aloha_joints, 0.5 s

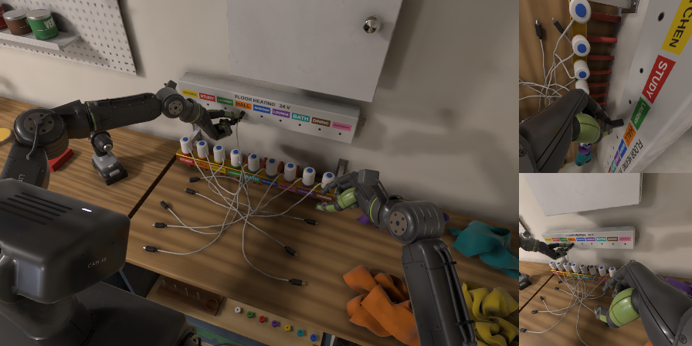R joints 80 85 -54 110 114 -60 42, 434 -280 312, 1 72 -69, 100 0 2, 15, tips 15 26 124, 15 68 126, 6 43 75, -10 40 66, -22 39 60. L joints 111 22 -118 66 124 -33 165, 710 38 248, 70 -71 -8, 1 -10 100, 0, tips 13 -42 124, 16 -57 127, 7 -44 69, -10 -41 61, -21 -40 55. Torso joints 426. Base. Camera -59 -299 875, 66 22 -72, 33 -94 1
[1.933, 0.376, -2.054, 1.145, 2.165, -0.575, 2.882, 0.00, 0.013, -0.042, 0.124, 0.016, -0.057, 0.127, 0.007, -0.044, 0.069, -0.010, -0.041, 0.061, -0.021, -0.040, 0.055, 1.395, 1.480, -0.936, 1.927, 1.998, -1.045, 0.737, 0.16, 0.015, 0.026, 0.124, 0.015, 0.068, 0.126, 0.006, 0.043, 0.075, -0.010, 0.040, 0.066, -0.022, 0.039, 0.060, 0.426, 0.000, 0.000, 0.000]

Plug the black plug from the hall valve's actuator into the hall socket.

[1.970, 0.395, -2.103, 1.205, 2.169, -0.524, 2.911, 0.15, 0.014, -0.025, 0.124, 0.015, -0.068, 0.125, 0.007, -0.044, 0.073, -0.010, -0.039, 0.065, -0.022, -0.040, 0.058, 1.362, 1.416, -0.965, 2.138, 1.789, -0.934, 1.008, 0.16, 0.015, 0.025, 0.124, 0.015, 0.068, 0.125, 0.006, 0.043, 0.074, -0.010, 0.040, 0.066, -0.021, 0.039, 0.060, 0.426, 0.000, 0.000, -0.001]
